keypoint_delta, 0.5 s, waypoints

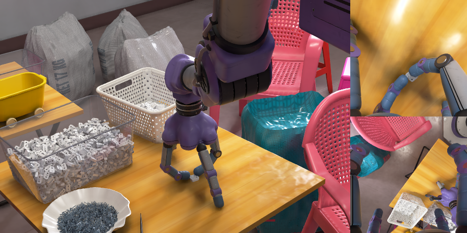R 281 408 1307, 0 100 0, -89 0 -46, 195, tips 0 -110 179, 109 0 179, 0 109 179, -109 0 179. L 1 756 1145, 0 100 0, 91 0 42, 11, tips 0 15 163, 135 0 167, 0 -16 163, -135 0 166. Camera 759, -2 46 89, 100 5 0

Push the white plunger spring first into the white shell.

R500500500 L503503495496500499504500503t500500499i504500496m500502499r500500500
